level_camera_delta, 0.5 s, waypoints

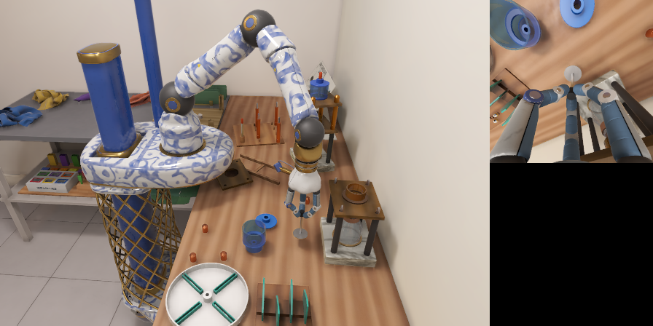R 157 633 745, 0 100 -2, 95 0 32, 9, tips 0 -12 146, 11 6 146, -11 7 147. Base. Camera 762, -1 53 85, 100 1 0

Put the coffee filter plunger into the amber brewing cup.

R518384502501491501491t500511494i487494493m514490491 B500500500
